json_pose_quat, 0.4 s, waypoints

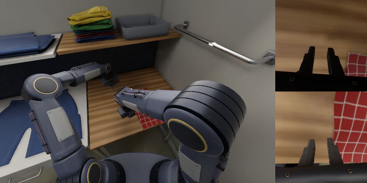R 364 41 832, 15 -9 -98, 51 -85 16, 23. L 606 182 829, 19 -12 -97, 35 -92 18, 23. Base. Head 0 47. Camera 52 1 1383, 68 0 -73, 0 -100 0
{"right": {"position": [0.364, 0.041, 0.832], "rotation": [0.063, 0.959, 0.268, 0.063], "gripper": 0.023}, "left": {"position": [0.606, 0.182, 0.829], "rotation": [0.078, 0.976, 0.188, 0.082], "gripper": 0.023}, "base": [0.000, 0.000, 0.000], "head": [0.002, 0.821]}

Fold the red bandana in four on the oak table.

{"right": {"position": [0.446, -0.008, 0.845], "rotation": [-0.002, 0.902, 0.426, 0.070]}, "left": {"position": [0.589, 0.153, 0.836], "rotation": [0.032, 0.998, -0.047, 0.036]}}
